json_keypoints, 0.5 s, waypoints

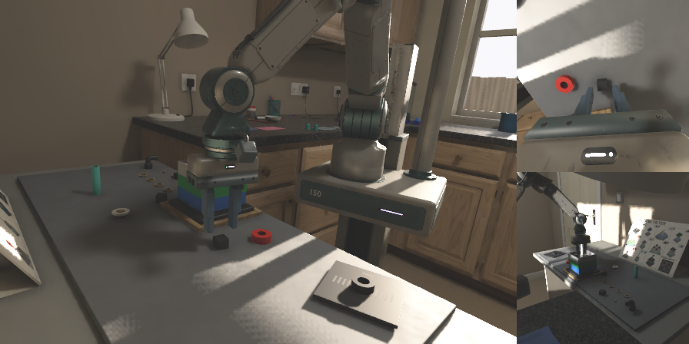R 560 -75 59, 0 0 -100, 91 -41 0, 35. Camera 965 258 295, -81 -53 -26, -56 83 7
{"arm": {"points": [559.4, -74.7, 179.1, 534.5, -63.7, 59.0, 584.9, -86.2, 59.2]}}

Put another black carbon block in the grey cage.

{"arm": {"points": [560.0, -74.0, 153.6, 535.3, -62.7, 33.5, 585.4, -85.7, 33.7]}}
